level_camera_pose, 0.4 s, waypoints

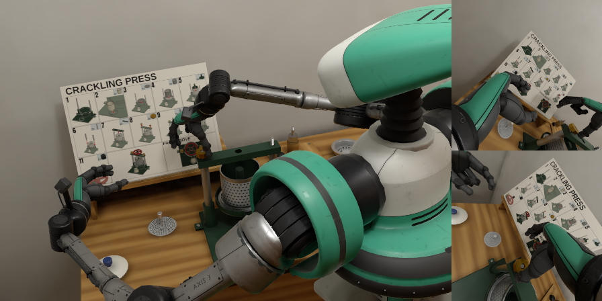R -147 717 1092, 0 100 0, -81 0 59, 91, tips 8 -9 122, 24 96 125, 6 96 126, -10 40 66, -21 39 60. L -330 726 997, 73 14 66, 67 0 -74, 53, tips 14 -13 125, 23 -80 126, 6 -81 126, -10 -40 66, -21 -39 60. Base. Camera 977, -4 56 83, 100 7 0
R463679523500600500419500559091t500500500i500500500m500500500r500500500l500500500 L418682499573514566567500426053t500500500i500500500m500500500r500500500l500500500 B500500500

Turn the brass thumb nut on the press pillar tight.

R458679525500600500419500559081t510510502r500500499
